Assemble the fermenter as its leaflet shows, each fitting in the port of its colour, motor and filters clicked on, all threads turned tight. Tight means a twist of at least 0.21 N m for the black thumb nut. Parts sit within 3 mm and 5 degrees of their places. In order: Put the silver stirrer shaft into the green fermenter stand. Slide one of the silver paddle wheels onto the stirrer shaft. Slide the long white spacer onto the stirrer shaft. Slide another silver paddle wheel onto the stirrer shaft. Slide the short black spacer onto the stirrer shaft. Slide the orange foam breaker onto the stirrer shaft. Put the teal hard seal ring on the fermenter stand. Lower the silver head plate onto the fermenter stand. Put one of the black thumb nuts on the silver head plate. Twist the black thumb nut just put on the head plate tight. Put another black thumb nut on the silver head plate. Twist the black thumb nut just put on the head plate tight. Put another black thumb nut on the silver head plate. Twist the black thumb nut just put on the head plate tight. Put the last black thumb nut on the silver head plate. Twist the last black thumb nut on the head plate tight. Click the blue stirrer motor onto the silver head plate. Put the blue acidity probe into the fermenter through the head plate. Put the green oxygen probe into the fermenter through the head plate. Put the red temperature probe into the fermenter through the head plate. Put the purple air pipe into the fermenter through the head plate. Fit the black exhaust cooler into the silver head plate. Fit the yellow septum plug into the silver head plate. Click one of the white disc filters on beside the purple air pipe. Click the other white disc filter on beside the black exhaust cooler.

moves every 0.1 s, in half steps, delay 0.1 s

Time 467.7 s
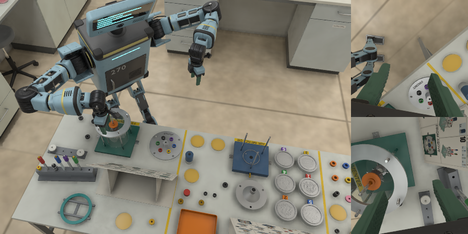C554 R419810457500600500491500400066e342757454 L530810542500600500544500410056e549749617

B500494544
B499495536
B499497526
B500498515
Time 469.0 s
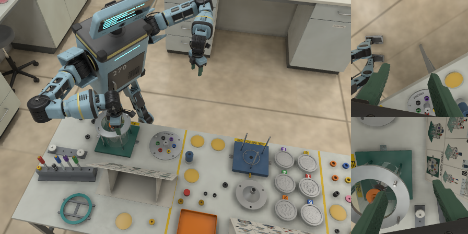C554 R429810454500600500498500400056e351758445 L531810555500600500554500416056e541749632

R443502447500534500500
R441502443500536500500
R442502441500536500500
R440504440499538502500
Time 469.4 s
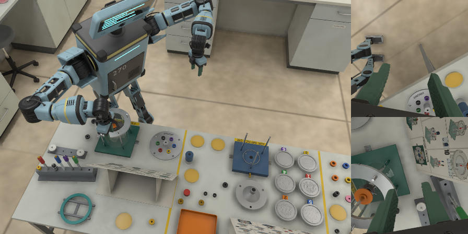C554 R417811443500600500474500404036e339763449 L531810555500600500554500416056e541749632

R440504440499536502500
R440502440500536500500
R442502441500536500500
R440504440499538502500
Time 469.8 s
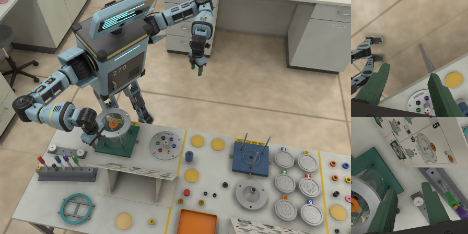C554 R406811431500600500451501413036e332766452 L531810555500600500554500416056e541749632

R441504443499536502500
R441502443498536499500
R441502443498536499500
R440508440499536502500
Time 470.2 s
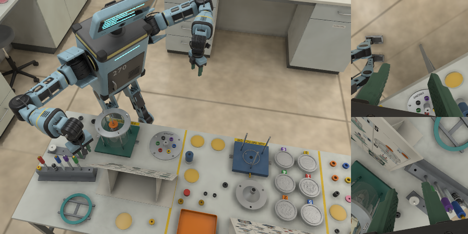C554 R391812417501600500426501432036e325770456 L531810555500600500554500416056e541749632

R440518440499536502500
R444538445500534500500
R447558448499532502500
R452576453499530502500
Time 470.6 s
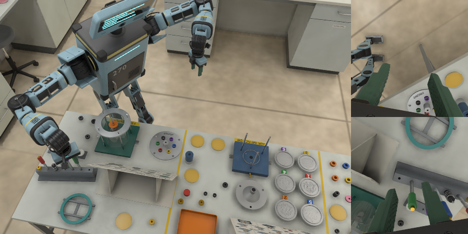C554 R378818405500600501411501454036e323772458 L531810555500600500554500416056e541749632

R456586457498526499500
R459592461498524499500
R461590461497524501500
R461590461497524501500e516502485
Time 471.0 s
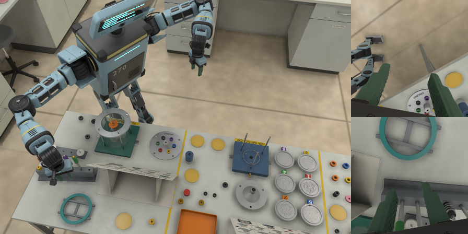C554 R369837395500600501404500473036e324774457 L531810555500600500554500416056e541749632

R461588461498524499500e524500483
R462588460498524499500
R461590461500524500500
R463586462500524500500
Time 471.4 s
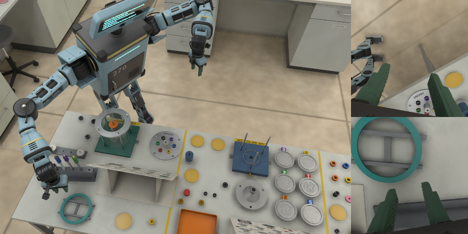C554 R360857387500600501400500491036e332775452 L531810555500600500554500416056e541749632

R463582465497522501500
R473566472497516501500
R483546481498512499500
R492524489
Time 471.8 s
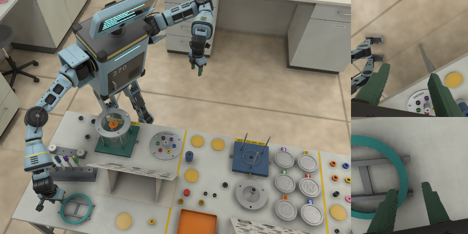C554 R353871381500600500400500505036e340781448 L531810555500600500554500416056e541749632

R497508496
hold
hold
R513516500
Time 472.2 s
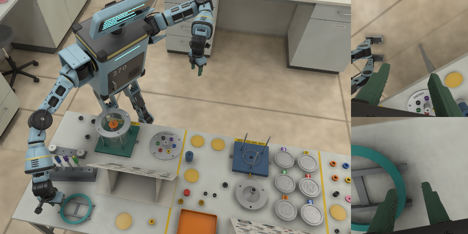C554 R352874379500600500400500508036e343784447 L531810555500600500554500416056e541749632

R523532498
R520536496
R508530497
R502518501
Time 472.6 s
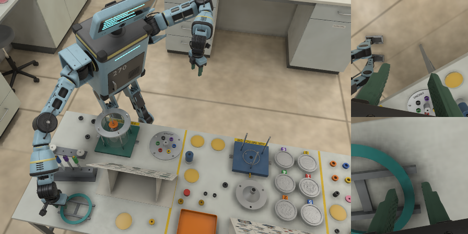C554 R356880379500600500400500508036e347787446 L531810555500600500554500416056e541749632

hold
R500500500
R500500500500500500464
hold
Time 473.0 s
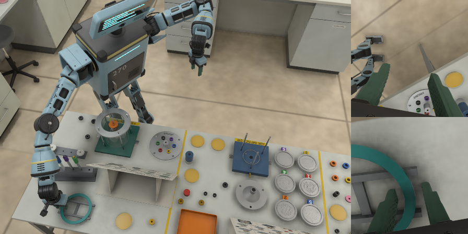C554 R356882379500600500400500508036e349789446 L531810555500600500554500416056e541749632

R500500500
hold
hold
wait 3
R500470500
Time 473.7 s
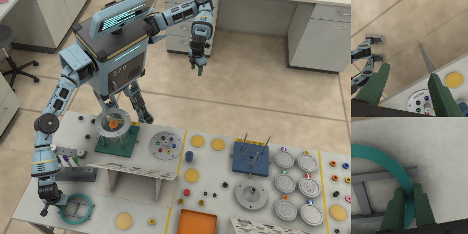C554 R356882379500600500400500508014e349789446 L531810555500600500554500416056e541749632

R504438502
R506412507
R509398513502498501500
R512390512
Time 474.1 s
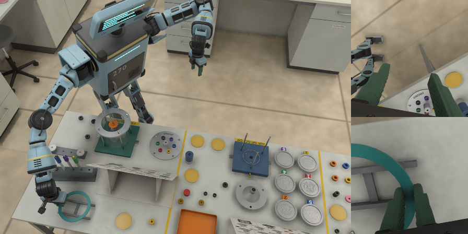C554 R356871379500600500400500508014e342781447 L531810555500600500554500416056e541749632

R514390513501498498500
R511394514501496498500
R512392512
R514392513
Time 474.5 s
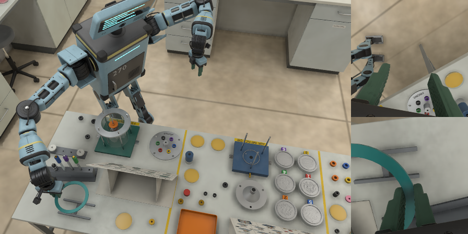C554 R359844383500600499400500505014e329773453 L531810555500600500554500416056e541749632

R513392515502498501500
R517394519502494501500
R525402527501494498500
R541428548501490498500
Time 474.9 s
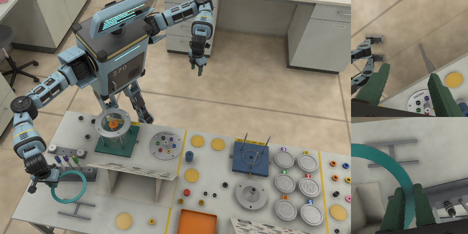C554 R362820387500600500400500502014e326770455 L531810555500600500554500416056e541749632

R559458568503486499500
R569482579502484501500
R571494584503482499500
R572500587503480499500
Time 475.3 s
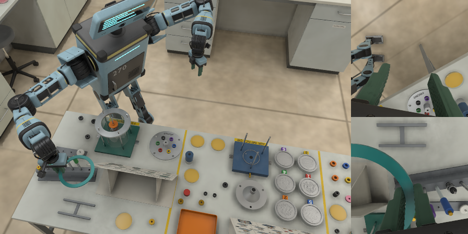C554 R374812401499600499400499492014e323771458 L531810555500600500554500416056e541749632

R572500587501482498500
R573500588503482499500
R573500588504482497500e514488489
R572502587504482497500e518482486
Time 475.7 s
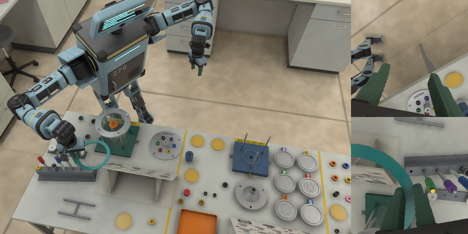C554 R390812420499600499402499479014e324770457 L531810555500600500554500416056e541749632

R573500588501482498500e524482483
R572502587503482499500e535480477
R573500588503482499500
R573498588503482499500
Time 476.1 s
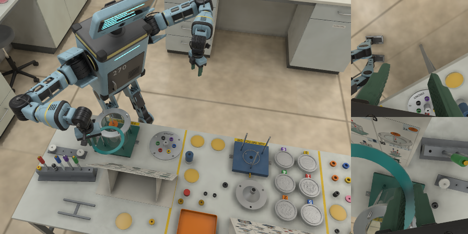C554 R403812436500600499405499467014e329767454 L531810555500600500554500416056e541749631

R573500588503482499500
R572500587503482499500
R572498587503482499500e576464474
R572500587503482499500e588462478
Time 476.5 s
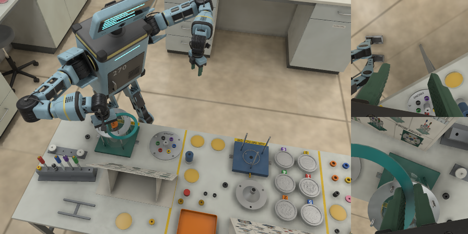C554 R418811455499600499411499455014e342761448 L531810555500600500554500416056e541749632

R572500587501482498500e594462483
R569500584501482498500
R566498580503484499500
R553502565503488499500
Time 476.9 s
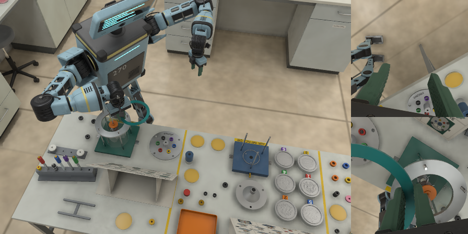C554 R434811473500600499418499443014e363753444 L531810555500600500554500416056e541749632

R538498545501490498500
R518500522
R506500507
hold
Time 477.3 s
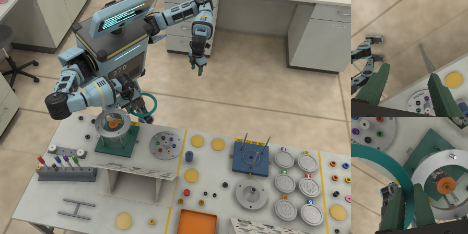C554 R442811484500600499422499438014e377750444 L531810555500600500554500416056e541749632

hold
B500500499
B500501495
B501501487
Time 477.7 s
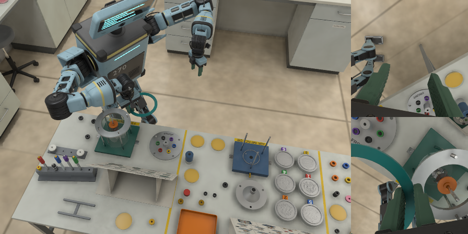C554 R442811484500600500422500438014e377750444 L531810555500600500554500416056e541749631

B502502476
B502503466
B502504458
B503505449
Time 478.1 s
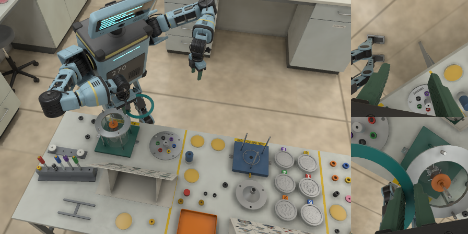C554 R434811481500600500416500446014e365750448 L530810543500600500546500411056e548749619

B503506442
B504506436
B504507430
B504507426
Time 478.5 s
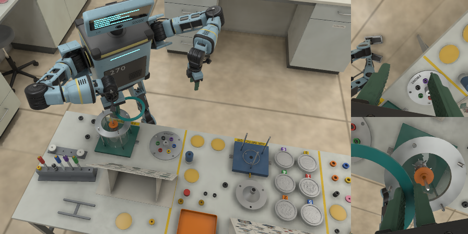C554 R422811480500600499408500460014e351750457 L526810525500600500530500405056e555749600

B505507423
B505508420
B505508420
B505508420
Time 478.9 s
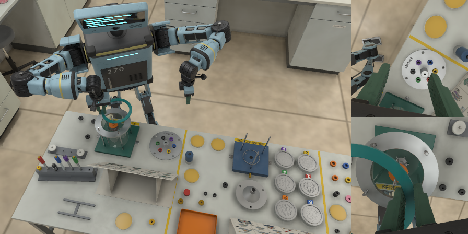C554 R401811482500600500401500486014e324750481 L513810498500600500504500400056e561749558

B505507423
B504507426
B504506430
B504506436
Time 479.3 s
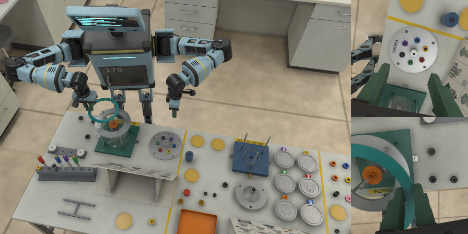C554 R384811488500600500400500509014e309750504 L497810478500600500481500402056e557749526

B503506442
B503505448
B503504456
R500500500501500498500 B502503466
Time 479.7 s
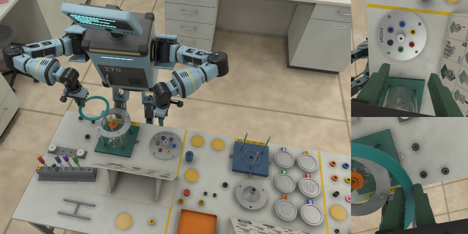C554 R373811494500600500403500525014e302750522 L483810466500600500466500406056e551749504

R500500500 B501502475
B501502485
hold
hold
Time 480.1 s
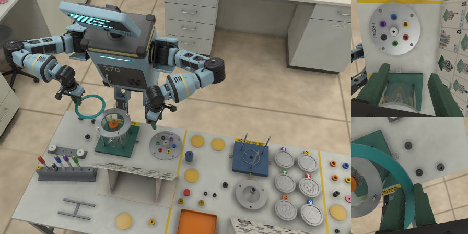C554 R370811497500600500405500530014e300751529 L479810463500600500461500408056e548749497

hold
hold
hold
hold
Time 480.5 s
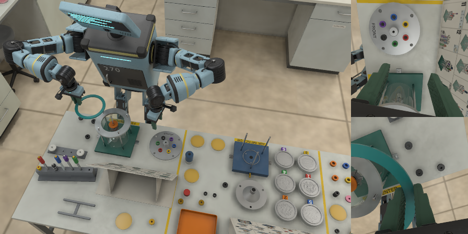C554 R370811496500600500405500530014e300751528 L479810463500600500461500408056e548749497

R504500500
R521508497
R541518493
R561526487
R576530485
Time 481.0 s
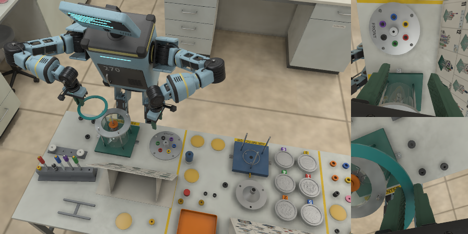C554 R374813496500600500405500530014e303751524 L479810463500600500461500408056e548749497

R578532486
R570530487e562502448
R556522489498498499500
R538514494
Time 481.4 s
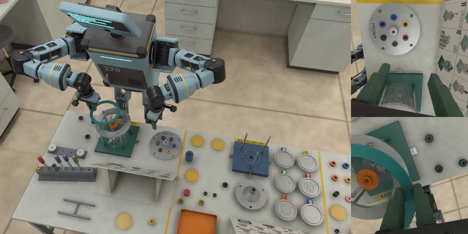C554 R392821492500600500404500530014e320752509 L479810463500600500461500408056e548749497

R519506498
R505502498501500498500
R500500500
hold
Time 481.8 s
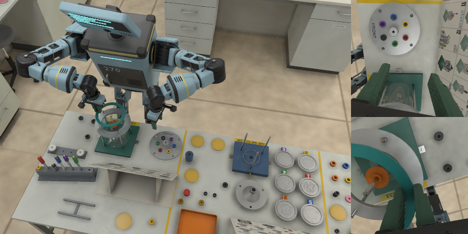C554 R396822491500600500404500529014e322752507 L479810463500600500461500408056e548749497

R500502500
R500520500
R500538500499500502500
R501544498
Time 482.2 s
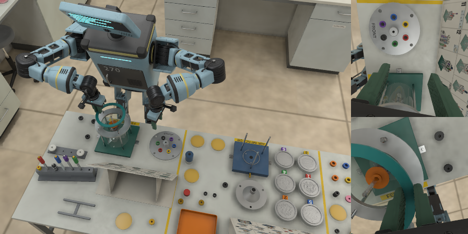C554 R396825491500600500404500529014e322755506 L479810463500600500461500408056e548749497

R501540498499500502500
R500532500
R500524500
R498524499
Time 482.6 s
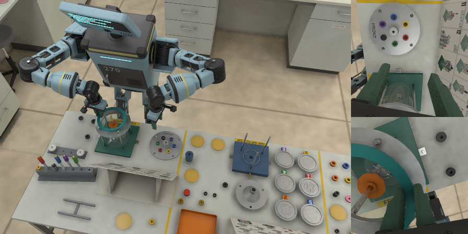C554 R396833491498600500404499529014e323758505 L479810463500600500461500408056e548749497

R500526500
R500522500
R500518500
R500510500
